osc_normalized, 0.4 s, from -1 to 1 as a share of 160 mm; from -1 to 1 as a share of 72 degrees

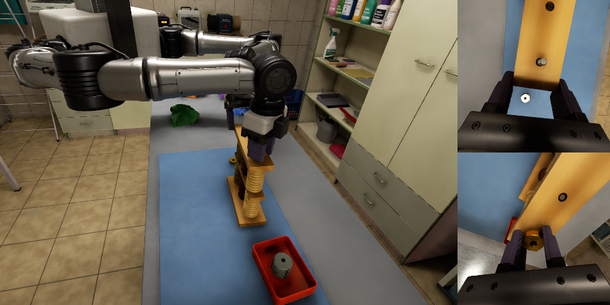R 649 -20 235, 0 0 -100, -6 100 0, 27. L 522 85 207, 38 -32 -87, -64 -77 0, 57. Camera 878 -426 553, -50 64 -58, 76 65 5

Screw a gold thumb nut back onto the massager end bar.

[0.002, 0.002, -0.001, 0.000, 0.001, -0.660, 0.98, 0.000, 0.000, 0.000, 0.000, 0.000, 0.000, -0.22]
